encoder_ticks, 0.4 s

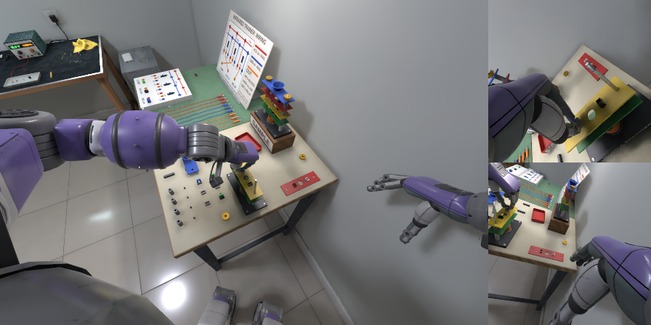R joints 17 93 -31 133 67 -32 28, 329 -249 201, -7 16 -99, 91 42 0, 96, tips 15 -12 123, 21 106 124, 4 106 125, -13 107 122. L joints 67 53 -86 119 33 -49 23, 411 114 112, 19 15 -97, -61 79 1, 1, tips 18 -35 124, 16 -57 126, 7 -45 63, -11 -43 56. Torso joints 523. Base. Camera 93 20 605, 56 16 -82, 27 -96 0
2243,3104,1700,3559,2809,1679,2368,96,15,-12,123,21,106,124,4,106,125,-13,107,122,2805,2652,1067,3398,2418,1493,2313,1,18,-35,124,16,-57,126,7,-45,63,-11,-43,56,523,0,0,2048

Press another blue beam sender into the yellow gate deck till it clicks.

2243,3103,1700,3559,2810,1678,2367,96,15,-12,123,21,106,124,4,106,125,-13,107,122,2847,2667,1027,3366,2528,1585,2151,0,20,-65,110,23,-24,108,7,-45,63,-11,-43,56,523,0,0,2048
